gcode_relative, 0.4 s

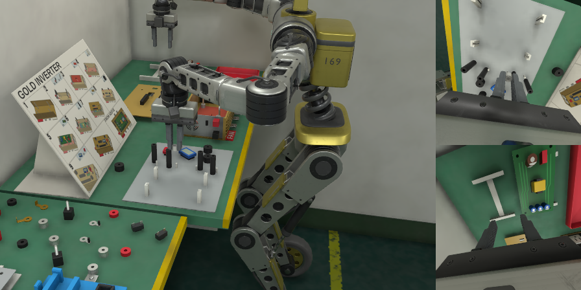R 536 -367 138, 0 0 -100, -99 10 0, 50. L 341 341 88, 0 0 -100, 100 -4 0, 14. Base. Camera 104 1457 710, 10 -87 -48, -99 -13 3

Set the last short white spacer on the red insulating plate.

T2 G91 G1 X-33.9 Y-104.5 Z19.2 A0.0 B0.0 C0.0 S0.5
